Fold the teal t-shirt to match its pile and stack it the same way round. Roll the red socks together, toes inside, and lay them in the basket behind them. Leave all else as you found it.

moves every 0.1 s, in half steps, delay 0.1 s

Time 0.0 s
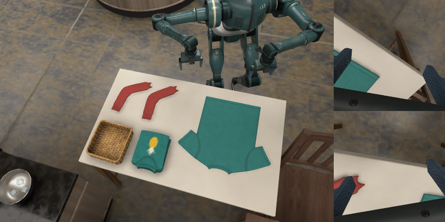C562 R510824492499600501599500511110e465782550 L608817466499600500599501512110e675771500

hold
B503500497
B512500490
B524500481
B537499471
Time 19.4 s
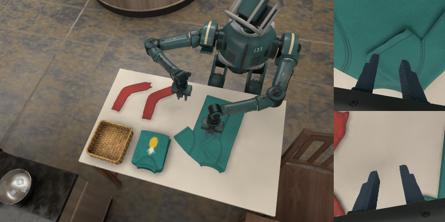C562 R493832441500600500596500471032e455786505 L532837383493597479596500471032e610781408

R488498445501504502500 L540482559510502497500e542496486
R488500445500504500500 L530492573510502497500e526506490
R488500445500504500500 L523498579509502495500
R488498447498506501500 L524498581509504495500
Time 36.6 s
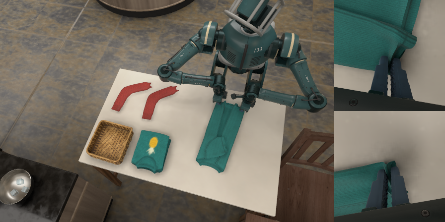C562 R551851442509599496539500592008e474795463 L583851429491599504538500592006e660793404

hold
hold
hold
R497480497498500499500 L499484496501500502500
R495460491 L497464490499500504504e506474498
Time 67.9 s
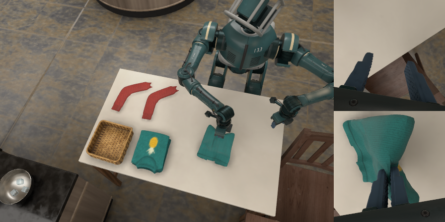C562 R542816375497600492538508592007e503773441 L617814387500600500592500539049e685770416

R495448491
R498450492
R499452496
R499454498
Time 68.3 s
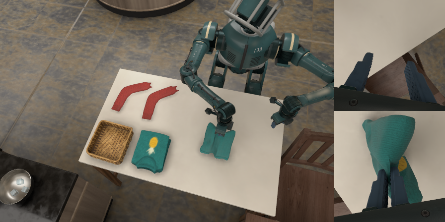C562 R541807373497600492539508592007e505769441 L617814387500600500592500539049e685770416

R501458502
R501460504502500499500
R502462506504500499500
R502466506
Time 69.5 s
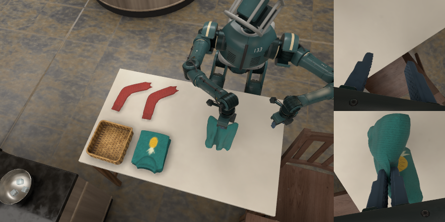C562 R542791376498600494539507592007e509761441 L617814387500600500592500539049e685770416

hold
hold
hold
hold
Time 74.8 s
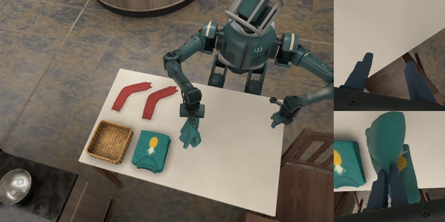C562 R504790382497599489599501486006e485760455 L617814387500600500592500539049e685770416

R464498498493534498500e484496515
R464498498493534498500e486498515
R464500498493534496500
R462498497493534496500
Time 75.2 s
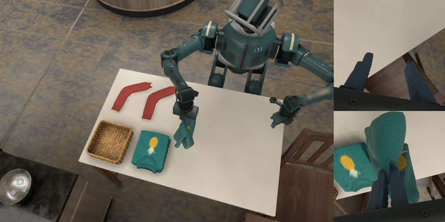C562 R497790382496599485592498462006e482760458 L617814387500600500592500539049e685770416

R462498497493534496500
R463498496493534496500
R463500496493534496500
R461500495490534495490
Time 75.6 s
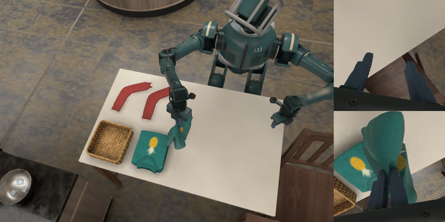C562 R489789381494598481580493440006e479760460 L617814387500600500592500539049e685770416

R463498494490534495500
R463498494490532495500
R463498494490532495500
R463500494490532495500
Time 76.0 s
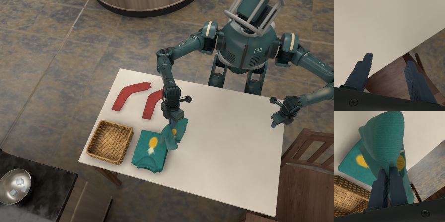C562 R480789380493597476563486424005e476762463 L617814387500600500592500539049e685770416

R465498494489532493500
R464498492488530493500
R464498492488530493500
R464500492489530493500
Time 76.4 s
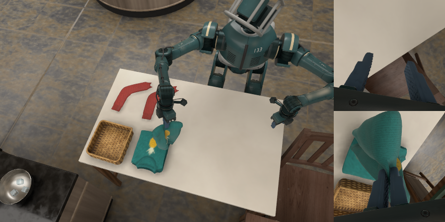C562 R473789378491595470543476413005e474763465 L617814387500600500592500539049e685770416

R464500492489530493500
R466498491488528493500
R468498491488526493500
R468498491487526491500
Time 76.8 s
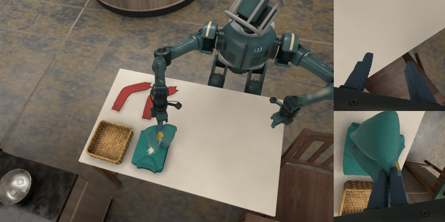C562 R465789377489593464522467408005e472764466 L617814387500600500592500539049e685770416

R467500489487526491500
R467500489485524492500
R469498488485524492500
R469498488487522491500
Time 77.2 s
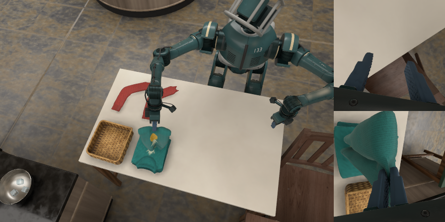C562 R458789374487589456501456410005e471766468 L617814387500600500592500539049e685770416

R471498488488522493500
R473498487486520494500
R473498487485518492500
R471500486486516494500
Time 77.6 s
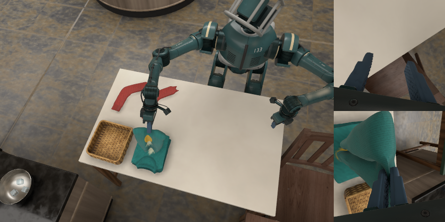C562 R452789371485585450485448416005e470767469 L617814387500600500592500539049e685770416

R475500485486514496500
R476498484487508500500
R478496483488502501500
R484498482488500503500e499500502
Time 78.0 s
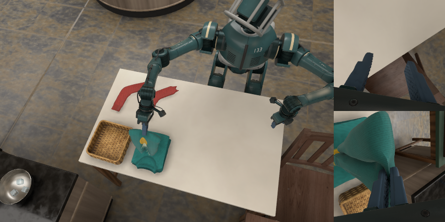C562 R446788368483581443480441422005e470769469 L617814387500600500592500539049e685770416

R490500480488500503500
R494498479487500504500
R494498479487500504500
R493498477488500503500
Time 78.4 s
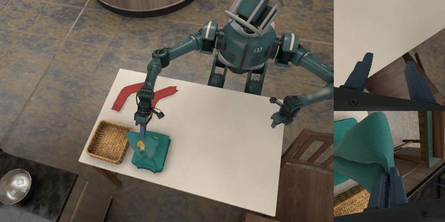C562 R445788364481575436482434427005e469770469 L617814387500600500592500539049e685770416

R494498479488500503500
R496500487492500502500
R499500496
hold
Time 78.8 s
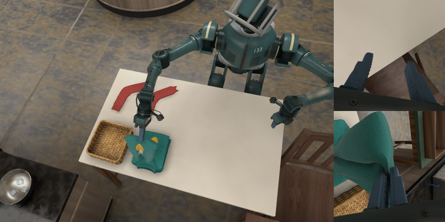C562 R443788361479571433483430431005e470771468 L617814387500600500592500539049e685770416

hold
hold
hold
hold
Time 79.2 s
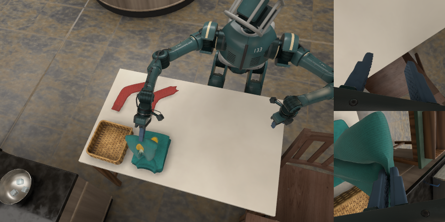C562 R444788361480571433483430431005e470771468 L617814387500600500592500539049e685770416

hold
hold
hold
hold
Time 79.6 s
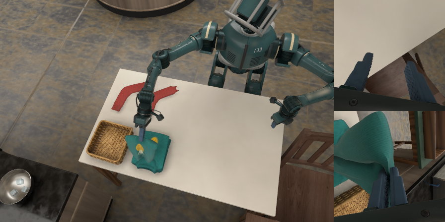C562 R444788361480571433483430431005e470771468 L617814387500600500592500539049e685770416

hold
hold
hold
hold
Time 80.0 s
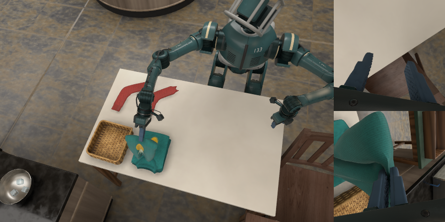C562 R444788361480571433483430431005e470771468 L617814387500600500592500539049e685770416

hold
hold
hold
hold
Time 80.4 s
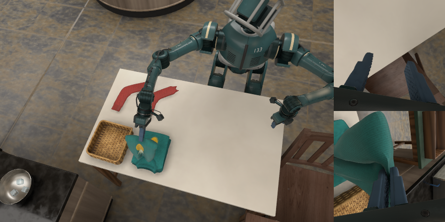C562 R444788361480571433483430431005e470771468 L617814387500600500592500539049e685770416

hold
R528500488499502498500
R556500477
R569500471499502498500
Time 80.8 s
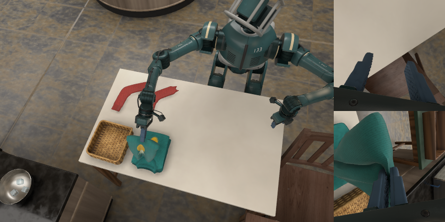C562 R447788359480571433482430431005e470771468 L617814387500600500592500539049e685770416

R567500472
R567500472498502499500e518490476
R567500472498502499500
R562502471499502498500
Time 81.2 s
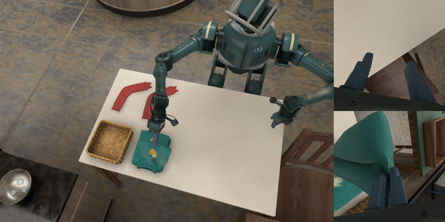C562 R462788353479571433480429432005e474770463 L617814387500600500592500539049e685770416

R560506472
R558508470
R558508470
R560510470
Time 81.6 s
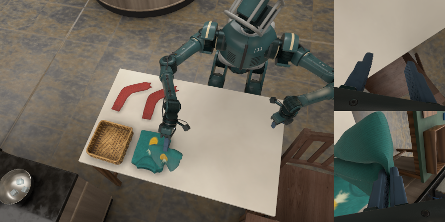C562 R474790347480571433479430432005e479769457 L617814387500600500592500539049e685770416

R558508470
R558508470e538494472
R557510473e538494472
R546516480
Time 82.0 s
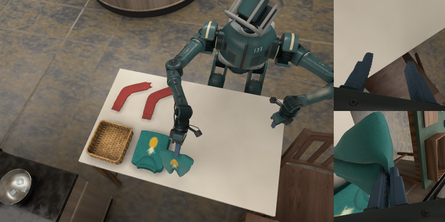C562 R487792340479571433479430432005e487769451 L617814387500600500592500539049e685770416

R536524487
R526528490
R527528494
R523528506
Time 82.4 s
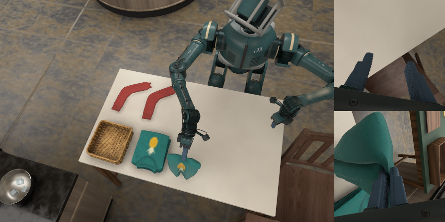C562 R494797337479571433479430432005e491771447 L617814387500600500592500539049e685770416

R516530520498500501500
R512530528
R512530528498500499500
R513528530498500499500 L500500500
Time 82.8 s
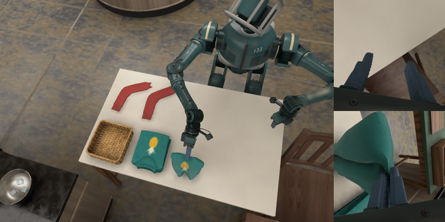C562 R498804342479570432480429433005e486775450 L617814387500600500592500539049e685770416

R512528534498500501500e469508524
R511526536496500501500e468506526
R511526536e473504523
R511528536e477508521
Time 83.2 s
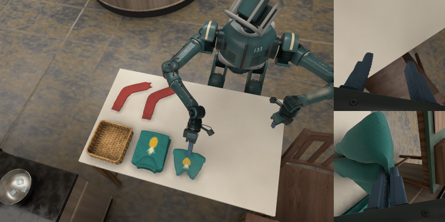C562 R501809349479568430480427435005e481776454 L617814387500600500592500539049e685769416

R511526536498500501500
R511524536
R511526536498500501500
R511528536
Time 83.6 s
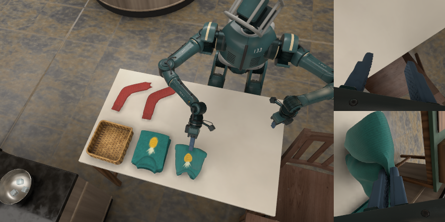C562 R503814356479567429480426436005e476778459 L617814387500600500592500539049e685770416

R511528536498500501500
R509526537
R510526535498500501500
R510526535
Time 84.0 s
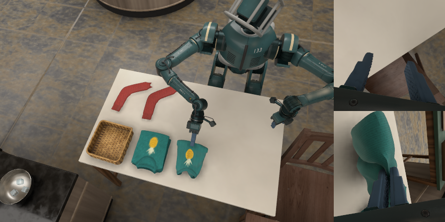C562 R505820364479566428481425437005e472781463 L617814387500600500592500539049e685770416

R511526536498502501500
R511526536e490528515
R512526534498500501500e491540517
R510526535e491544519
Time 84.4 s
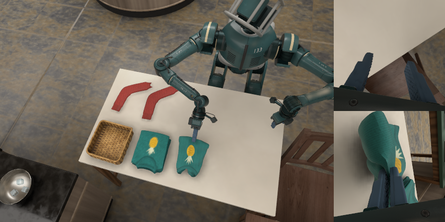C562 R508826373478565427481424438005e469788468 L617814387500600500592500539049e685770416

R511526536498500501500e495546518
R511524536e494542521
R511522536e496538520
R510522535e497538520
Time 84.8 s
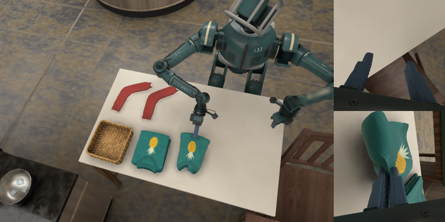C562 R510831381478565427481424438005e468797472 L617814387500600500592500539049e685770416

R510522535e497536520
R510520535e498538521
R511520536e500540523
R511522536e502540522
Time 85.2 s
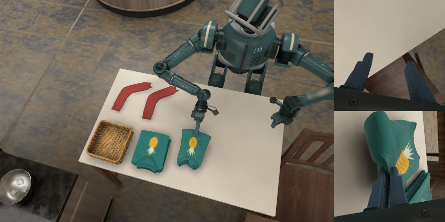C562 R512835387478565427481424438005e468803475 L617814387500600500592500539049e685770416

R511522536e503540524
R510522535e505538524
R510520535e505536524
R510518535e507536523
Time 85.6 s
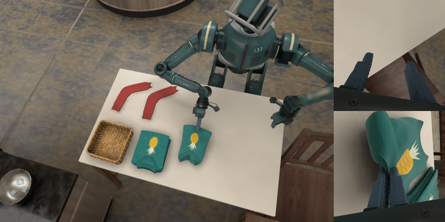C562 R515840396478565427481424438005e468813482 L617814387500600500592500539049e685770416

R510516535502500499500e507536525
R510516535e509534524
R512516532502500499500e511534522
R512516532502500499500e511534524
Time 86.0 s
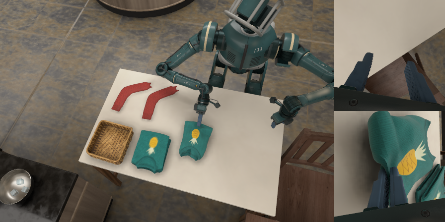C562 R517843402478566428481424437005e470818486 L617814387500600500592500539049e685770416

R510514533e512534528
R510514535502500499500e512532528
R510514533502500499500e514532527
R509510529504502499500e512526519
